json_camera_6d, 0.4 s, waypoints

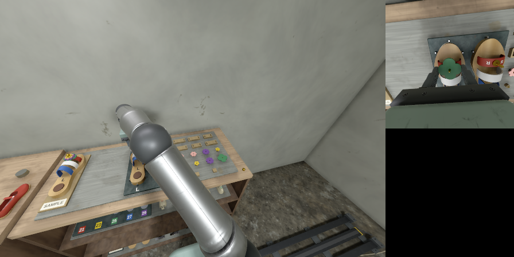R -315 102 731, -1 79 61, 97 -14 20, 55. Base. Camera 624, 0 -80 -60
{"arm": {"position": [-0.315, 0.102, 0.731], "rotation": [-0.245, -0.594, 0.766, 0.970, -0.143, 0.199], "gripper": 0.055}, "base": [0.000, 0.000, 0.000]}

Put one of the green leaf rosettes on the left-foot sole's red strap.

{"arm": {"position": [-0.315, 0.110, 0.736], "rotation": [-0.245, -0.594, 0.766, 0.969, -0.143, 0.199], "gripper": 0.039}, "base": [0.000, 0.000, 0.000]}
